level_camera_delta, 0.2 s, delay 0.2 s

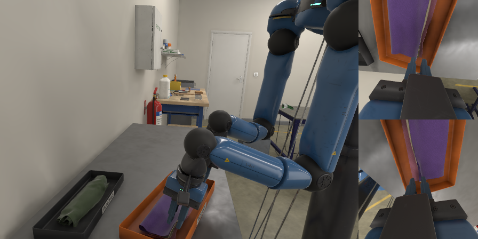R 97 397 726, -20 98 7, -91 -21 35, 16. L 13 397 507, -20 98 7, 91 22 -35, 16. Base. Camera 469, 1 24 97, 100 -5 0

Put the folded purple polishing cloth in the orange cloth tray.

R501492499500500500500 L500492500500500500500 B500500500
